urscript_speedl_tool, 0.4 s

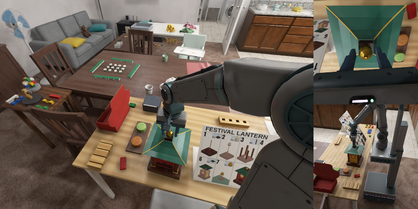R 56 508 353, -1 100 -1, -98 -1 20, 45. Base. Camera 775, 0 69 72, 100 0 0

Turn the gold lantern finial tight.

speedl(in_tool([-0.001, -0.001, 0.001, -0.01, 0.00, -0.65]), a=5)
rq_move(230)
set_base([0.000, 0.000, 0.000])
